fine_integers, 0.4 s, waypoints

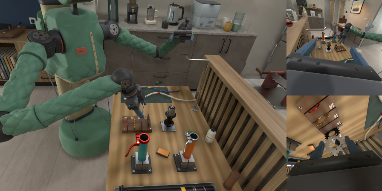R 753 -93 902, 23 42 -88, -57 79 23, 67. L 637 342 1116, 44 -89 -7, -89 -43 -12, 110. Camera 1176 -598 1468, -52 62 -59, 73 68 7
75268,-9256,90194,-7743,26343,4890,6666,63675,34227,111570,15644,-11110,15736,11000

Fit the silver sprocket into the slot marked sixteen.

75269,-9253,86594,-10764,25106,2864,5001,63720,34298,111531,15646,-11125,15737,11000
